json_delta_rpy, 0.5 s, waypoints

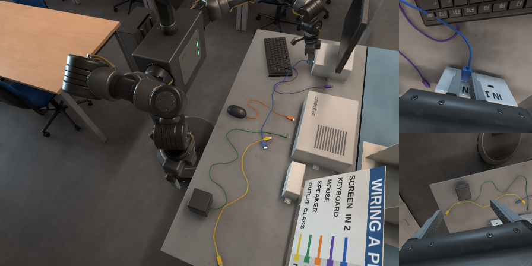R 347 -541 1177, 0 0 -100, 0 100 0, 110. L 662 376 902, 26 -1 -97, 0 100 -1, 20. Base. Camera 564 -775 1868, -27 46 -85, 92 37 -10

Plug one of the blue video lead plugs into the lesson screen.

{"right": {"position": {"x": 1.8, "y": 0.2, "z": -0.4}, "rotation": {"roll": 0.0, "pitch": 0.1, "yaw": 0.0}}, "left": {"position": {"x": 17.1, "y": 0.0, "z": -1.0}, "rotation": {"roll": 0.0, "pitch": -0.7, "yaw": 0.1}, "grip": 0.00}, "base": {"forward": -0.1, "left": 0.0, "turn_left": 0.0}}
